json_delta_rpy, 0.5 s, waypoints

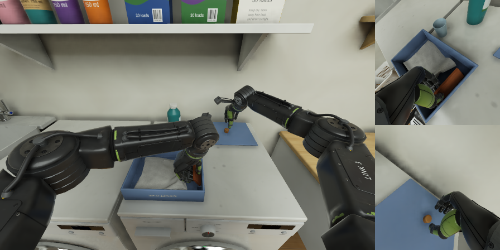R 656 -435 919, -1 -1 -100, 95 -32 -1, 40, tips 15 19 124, 21 74 125, 4 74 125, -12 75 121, -28 76 109. L 425 -159 909, -8 -38 -92, -56 -75 36, 6, tips 15 -35 124, 21 -59 125, 4 -54 126, -13 -50 122, -27 -52 109. Base. Camera 108 -31 1339, 79 -25 -56, -31 -95 0

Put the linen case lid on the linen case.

{"right": {"position": {"x": 0.0, "y": 0.0, "z": -0.1}, "thumb": {"thumb_x": 0.0, "thumb_y": -0.9, "thumb_z": 0.2}, "middle": {"middle_x": 0.0, "middle_y": -0.1, "middle_z": 0.0}, "ring": {"ring_x": 0.0, "ring_y": -0.1, "ring_z": 0.0}}, "left": {"position": {"x": 0.6, "y": 1.9, "z": 10.0}, "rotation": {"roll": 0.1, "pitch": 0.0, "yaw": -0.1}, "grip": 0.14, "thumb": {"thumb_x": -0.1, "thumb_y": 3.1, "thumb_z": 0.1}, "index": {"index_x": 0.0, "index_y": -3.1, "index_z": 0.0}, "middle": {"middle_x": 0.0, "middle_y": -8.1, "middle_z": -0.2}, "ring": {"ring_x": 0.1, "ring_y": -10.9, "ring_z": -0.7}, "little": {"little_x": 0.0, "little_y": -11.1, "little_z": 0.0}}, "base": {"forward": 0.0, "left": -0.5, "turn_left": 0.0}}
